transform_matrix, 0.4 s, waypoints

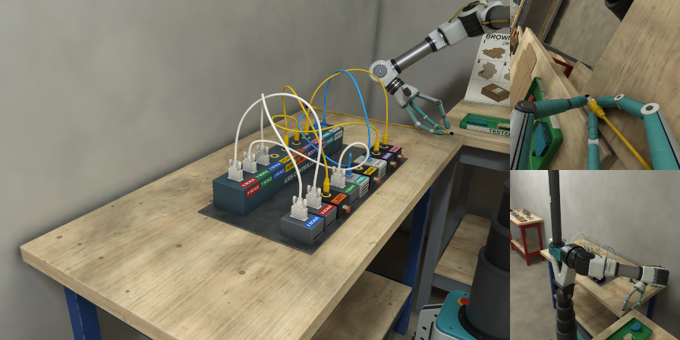R 305 -303 14, -82 -1 -57, 57 1 -82, 16, tips 0 -19 200, 11 4 201, -12 4 201. Base. Camera -23 1276 532, 52 -75 -41, -82 -58 0
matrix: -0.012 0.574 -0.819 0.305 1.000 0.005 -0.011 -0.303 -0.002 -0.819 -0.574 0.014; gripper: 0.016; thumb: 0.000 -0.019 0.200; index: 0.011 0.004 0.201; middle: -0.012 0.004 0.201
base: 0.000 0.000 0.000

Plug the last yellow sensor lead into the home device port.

matrix: -0.013 0.606 -0.795 0.304 1.000 0.008 -0.010 -0.303 0.000 -0.795 -0.606 0.040; gripper: 0.002; index: 0.000 0.003 0.198; middle: -0.002 0.006 0.199
